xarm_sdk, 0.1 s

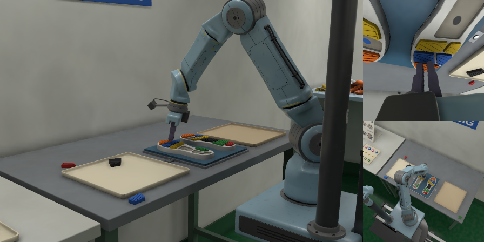R 514 102 57, 17 12 -98, -55 84 1, 8. Base. Camera -365 1087 382, 63 -75 -20, -76 -65 0
arm.set_servo_cartesian([513.8, 102.2, 56.9, 179.7, 12.0, -146.7])
arm.set_gripper_position(89)
base.move(0.0, 0.0, 0.0)

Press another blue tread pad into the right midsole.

arm.set_servo_cartesian([512.0, 105.9, 53.9, 179.7, 12.0, -146.8])
arm.set_gripper_position(0)
base.move(0.0, -0.1, 0.0)
